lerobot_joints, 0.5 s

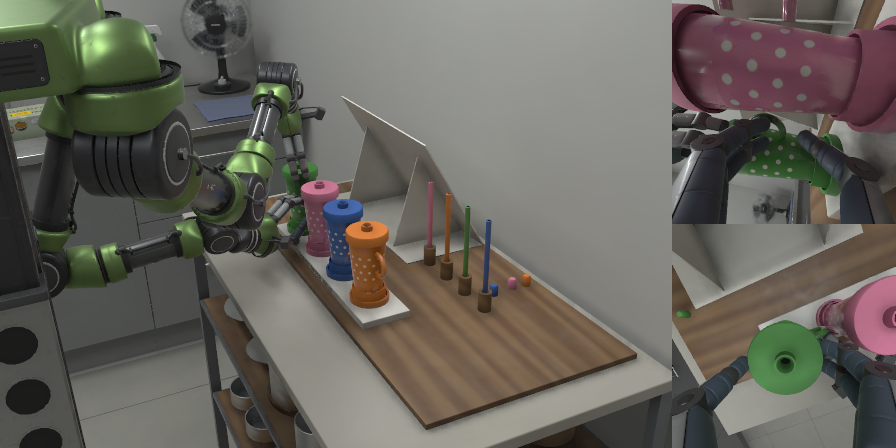R joints -54 51 68 5 -78 159, 509 351 1084, 15 -5 -99, -30 -95 0, 74, tips 0 -45 145, 12 46 146, -12 46 147. L joints -2 -30 127 -27 -44 32, 491 292 997, 93 33 14, 13 4 -99, 30, tips 0 24 146, 12 -23 147, -12 -23 147. Torso joints 635. Base. Camera -38 -1155 1698, 35 83 -43, 91 -40 -4
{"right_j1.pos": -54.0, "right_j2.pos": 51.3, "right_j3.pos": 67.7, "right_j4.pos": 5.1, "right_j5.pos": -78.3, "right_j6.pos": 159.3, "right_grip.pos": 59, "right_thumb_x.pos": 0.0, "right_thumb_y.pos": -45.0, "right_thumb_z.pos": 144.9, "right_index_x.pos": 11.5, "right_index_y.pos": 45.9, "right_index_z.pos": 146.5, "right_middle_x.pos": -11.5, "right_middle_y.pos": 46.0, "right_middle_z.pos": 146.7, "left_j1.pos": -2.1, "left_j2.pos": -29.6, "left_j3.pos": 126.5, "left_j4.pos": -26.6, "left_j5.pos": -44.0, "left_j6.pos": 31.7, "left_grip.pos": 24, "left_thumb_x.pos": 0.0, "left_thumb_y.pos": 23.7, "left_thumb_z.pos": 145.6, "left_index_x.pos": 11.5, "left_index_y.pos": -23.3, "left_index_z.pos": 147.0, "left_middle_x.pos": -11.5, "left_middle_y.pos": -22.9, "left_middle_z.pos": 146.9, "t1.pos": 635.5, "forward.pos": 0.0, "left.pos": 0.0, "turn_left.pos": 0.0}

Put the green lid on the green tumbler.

{"right_j1.pos": -55.0, "right_j2.pos": 51.5, "right_j3.pos": 67.1, "right_j4.pos": -0.1, "right_j5.pos": -77.5, "right_j6.pos": 165.2, "right_grip.pos": 71, "right_thumb_x.pos": 0.0, "right_thumb_y.pos": -55.4, "right_thumb_z.pos": 144.9, "right_index_x.pos": 11.5, "right_index_y.pos": 53.9, "right_index_z.pos": 146.5, "right_middle_x.pos": -11.5, "right_middle_y.pos": 54.0, "right_middle_z.pos": 146.8, "left_j1.pos": -2.1, "left_j2.pos": -29.5, "left_j3.pos": 126.6, "left_j4.pos": -26.6, "left_j5.pos": -44.1, "left_j6.pos": 31.7, "left_grip.pos": 24, "left_thumb_x.pos": 0.0, "left_thumb_y.pos": 23.9, "left_thumb_z.pos": 145.6, "left_index_x.pos": 11.5, "left_index_y.pos": -23.0, "left_index_z.pos": 146.8, "left_middle_x.pos": -11.5, "left_middle_y.pos": -22.8, "left_middle_z.pos": 147.0, "t1.pos": 635.4, "forward.pos": 0.0, "left.pos": 0.0, "turn_left.pos": 0.0}
